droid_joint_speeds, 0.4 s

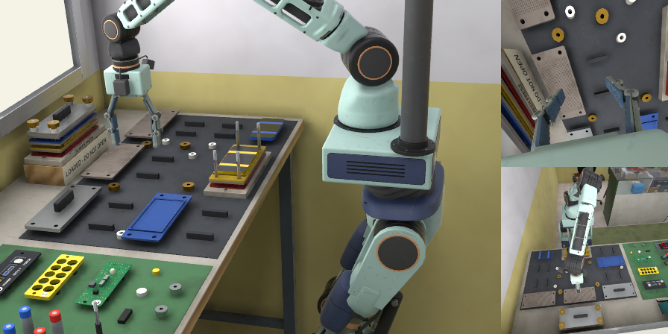R joints -21 48 -33 85 28 57 -110, 596 -1 77, -1 -1 -100, -100 -2 1, 95. Torso joints 393. Base. Camera -194 1584 776, 27 -87 -41, -96 -28 -5

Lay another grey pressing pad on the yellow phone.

[0.18, 0.36, 0.06, -0.64, 0.02, 0.24, 0.12, 0.31, 0.000, 0.000, 0.000, 0.000]
